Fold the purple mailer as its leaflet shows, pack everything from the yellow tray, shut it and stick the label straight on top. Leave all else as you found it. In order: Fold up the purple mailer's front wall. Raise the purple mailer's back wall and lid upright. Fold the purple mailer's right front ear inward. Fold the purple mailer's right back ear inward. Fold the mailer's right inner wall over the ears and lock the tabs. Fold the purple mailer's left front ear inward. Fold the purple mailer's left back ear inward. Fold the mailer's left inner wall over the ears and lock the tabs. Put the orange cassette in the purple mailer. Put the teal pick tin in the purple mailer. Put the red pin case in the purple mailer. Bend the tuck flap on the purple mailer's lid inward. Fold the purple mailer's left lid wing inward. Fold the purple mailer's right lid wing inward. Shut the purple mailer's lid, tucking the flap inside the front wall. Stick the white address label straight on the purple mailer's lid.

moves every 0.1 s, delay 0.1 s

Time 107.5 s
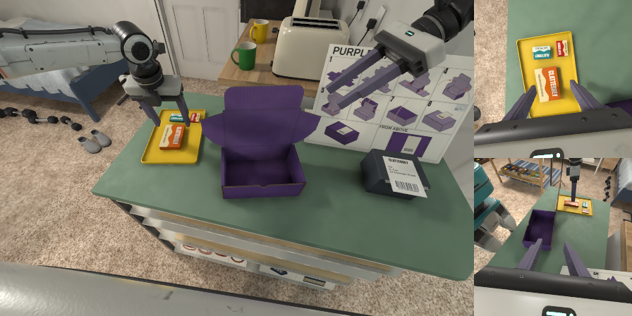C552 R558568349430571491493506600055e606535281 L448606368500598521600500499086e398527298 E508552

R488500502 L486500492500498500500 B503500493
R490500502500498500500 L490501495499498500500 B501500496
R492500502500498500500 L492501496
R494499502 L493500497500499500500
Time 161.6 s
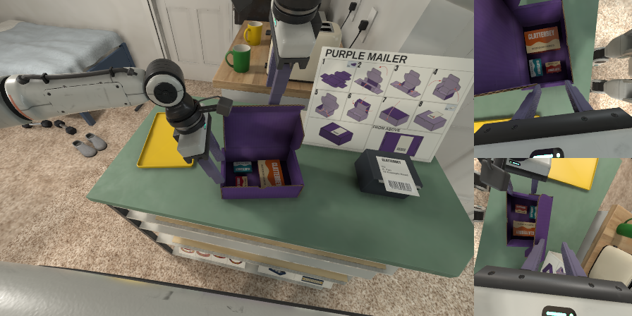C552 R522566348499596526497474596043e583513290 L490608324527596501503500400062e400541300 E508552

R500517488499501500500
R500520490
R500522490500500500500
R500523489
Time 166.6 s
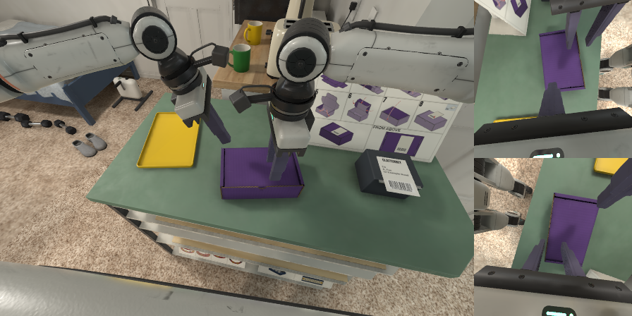C552 R523595315500600500497500600042e593527289 L494591336537593505504504400000e401535301 E508552

B496500495
B484500481
L501500499 B472501467
B467501462
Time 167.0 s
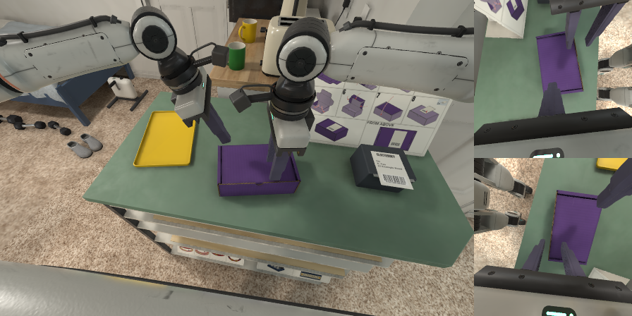C552 R523595315500600499497501600042e592527291 L495591335537593504504503400000e400535300 E508552

L501499498 B474501471
hold
L498502503
hold
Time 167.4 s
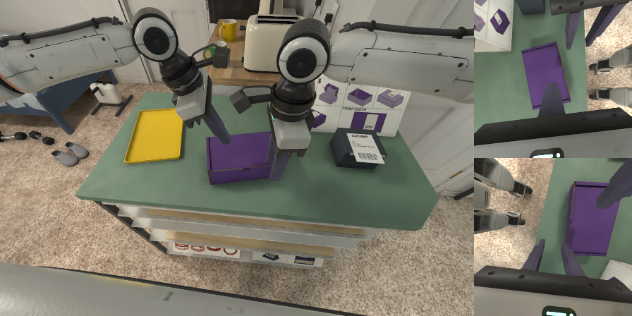C552 R523595316500600500497500600042e593527289 L495591336537593505504504400000e401535302 E508552

hold
hold
hold
hold
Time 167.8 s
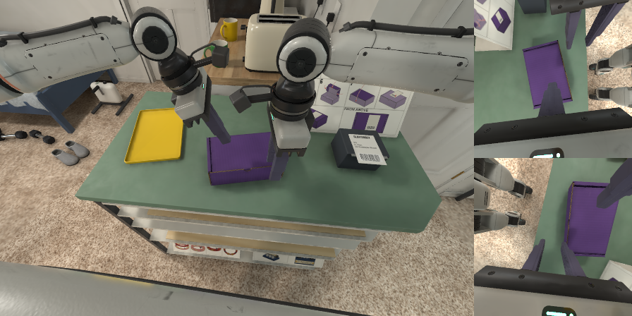C552 R523595316500600500497500600042e593527289 L495591336537593505504504400000e401535301 E508552

R512501500504500501500 L494500506500498500500
R526501500508500501500 L488500512500497500500
R538502500512501502500 L483500518500496500500
R546503500514501502497 L480501521500494500500
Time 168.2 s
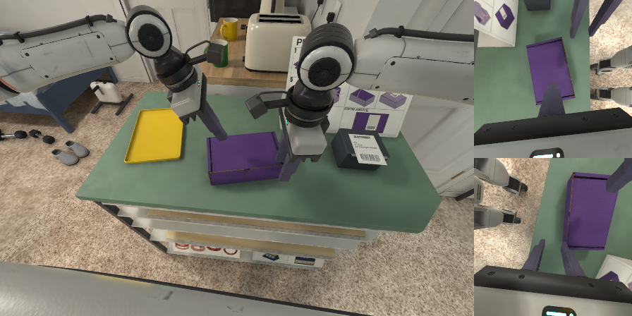C552 R530595316499600508498492600042e599527285 L491591339537593506507504400000e400535300 E508552

R550503499515501502500 L481501520500494500500
R550503499515501502500 L484501516500496500500
R550503500515501502500e545507443 L490501509500498500500
R551502500515501502496e540508436 L497500503
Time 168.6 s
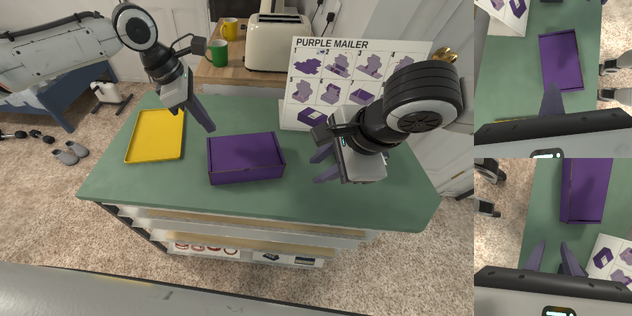C552 R552597315496595531500469595039e621530267 L483591347537593508514503401000e397536298 E508552

R551501499515501502500e534511430
R551501499515501502500e527510425
R551501500516501502500
R550501500515501502496
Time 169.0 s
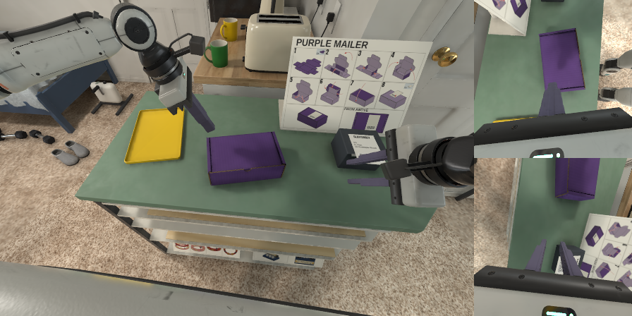C552 R574597315493585553503447585035e636534236 L483591347537593508514503401000e397536298 E508552

R545501499514501502500
R538501499512501502500
R529502501509501501500
R521505503507501501500
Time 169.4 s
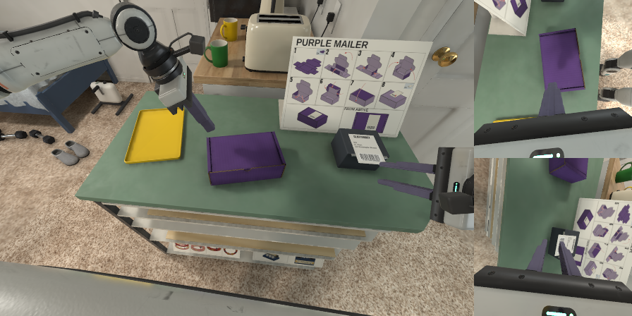C552 R593598315491573568505432573031e637535208 L483591347537593508514503401000e397536298 E508552

R512510505506501501500
R507513508506501501500
R503518510505500501500
R500520511504500500500
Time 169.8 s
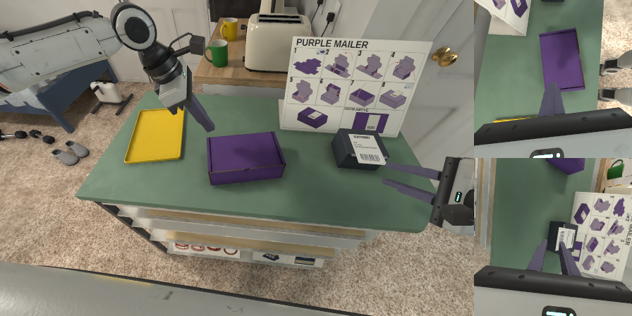C552 R598603318491566575507425566031e636535203 L483591347537593509514504401000e397536298 E508552

R498513507
R499505502
hold
hold
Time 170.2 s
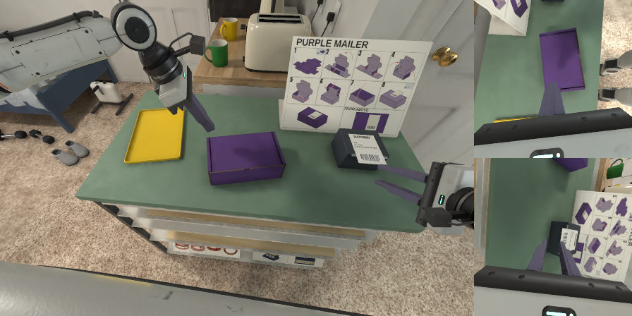C552 R597607320491564577506424564031e637536207 L483591347537593509514504401000e397536298 E508552

R499500510500500501500
R498499520
R498500522
R498500519
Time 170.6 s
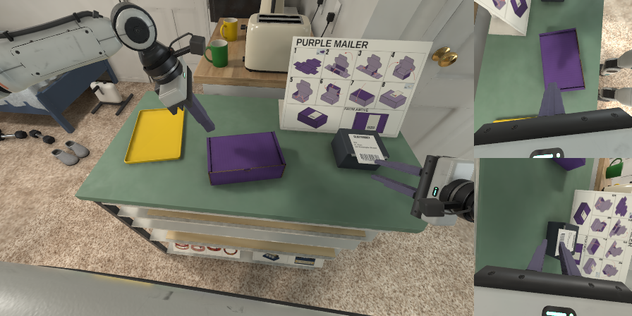C552 R597607326490564577507424564031e637537212 L483591347537593509514504401000e397536298 E508552

R498499517
R498499515
R500500509
hold
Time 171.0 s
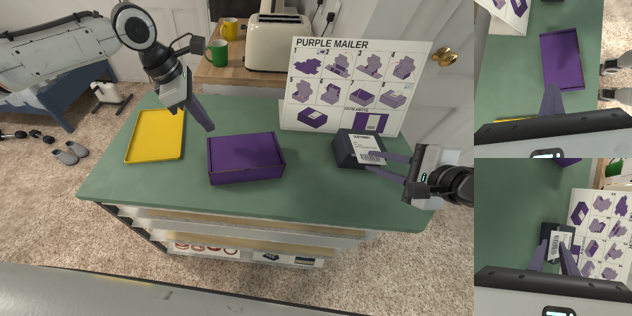C552 R596607332490564576507424564031e638538220 L483591347537593509514504401000e397536298 E508552

hold
R500500499500499500469
hold
R500500500
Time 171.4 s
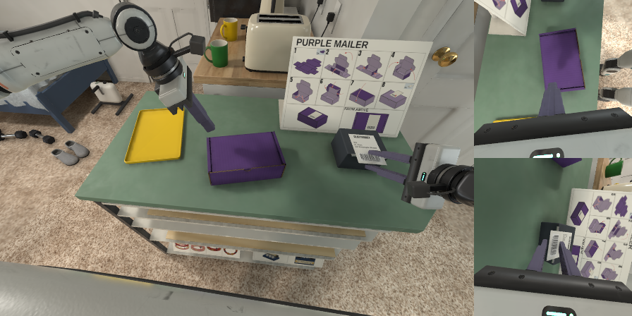C552 R596607333490564576507424564031e638538220 L483591347537593509514504401000e397536298 E508552

hold
hold
R501503503500501500500
hold
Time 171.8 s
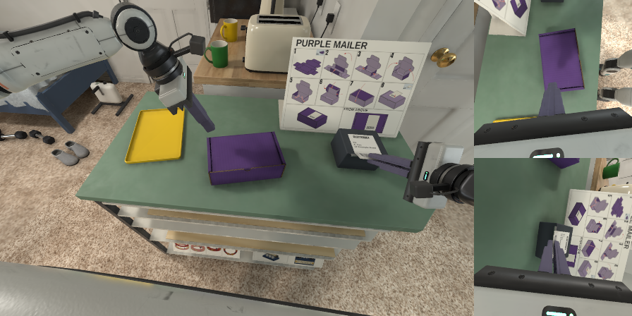C552 R596605333490562578506422563004e638538220 L483591347537593509514504401000e397536299 E508552

hold
hold
hold
R500504500
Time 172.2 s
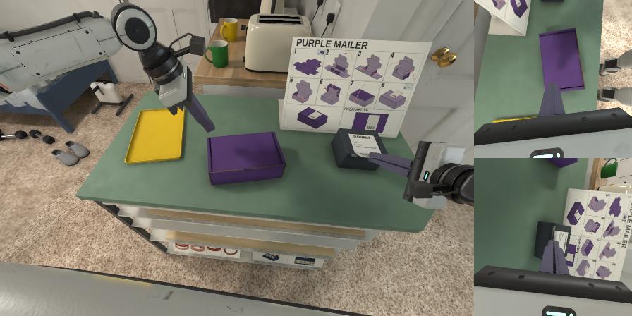C552 R596604333491561579506422562002e638538219 L483591347537593509514504401000e397536299 E508552

R501495499
R501482493
R501471486
R499469484
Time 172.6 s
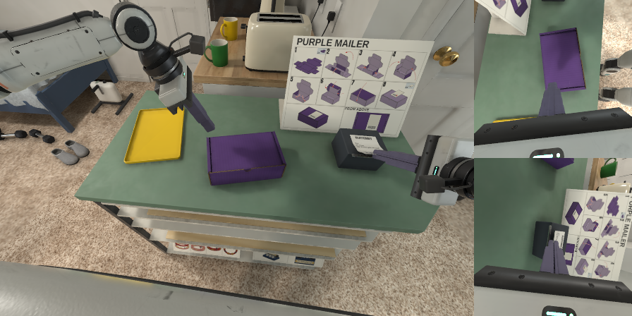C552 R596599331491563577507423564000e638537216 L483591347537593508514503401000e397536298 E508552

R496475489499499500500
R491481495499498500500
R484484499499497500500
R476487504499497500500
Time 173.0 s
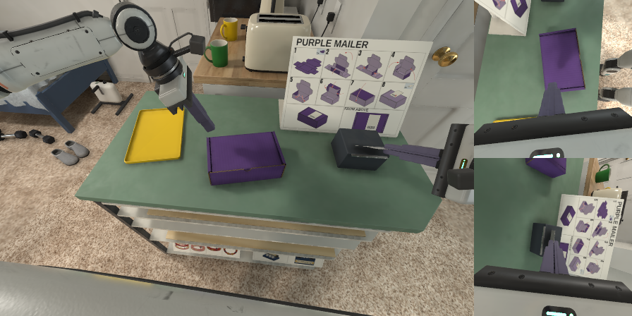C552 R594588327489564576506424565000e637535210 L483591347537593508514503401000e397536298 E508552

R470491508498496500500
R461492512498494500500e500495537 Le500500501
R452492514498493500500e498492547 Le500500501
R448492515498493500500e493491552
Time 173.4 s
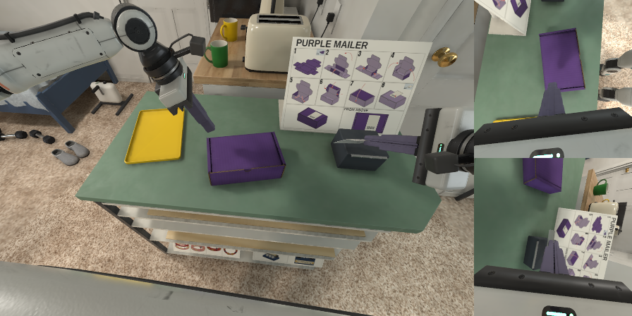C552 R579585331483566573501426567000e638535221 L483592347537593509514504401000e397537298 E508552

R447493514498494500500
R446494513498495500500
R445496512498495500500
R445499510499496500500e474492553
